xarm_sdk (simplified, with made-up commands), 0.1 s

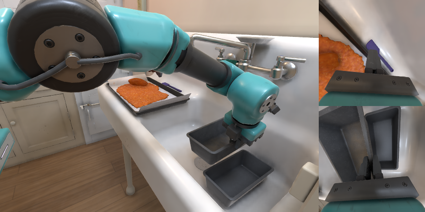R 854 -292 885, 27 20 -94, 10 -98 -18, 9. L 897 326 945, 53 14 -83, 66 -69 30, 0. Camera 445 -546 1203, 41 80 -44, 89 -45 1
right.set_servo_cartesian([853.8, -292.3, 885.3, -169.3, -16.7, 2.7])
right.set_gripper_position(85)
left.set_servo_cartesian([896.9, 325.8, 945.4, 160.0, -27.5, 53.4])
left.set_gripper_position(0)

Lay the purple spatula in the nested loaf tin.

right.set_servo_cartesian([868.5, -330.7, 877.7, -169.9, -16.2, 2.3])
right.set_gripper_position(0)
left.set_servo_cartesian([905.6, 321.8, 940.3, 162.8, -31.2, 44.0])
left.set_gripper_position(4)
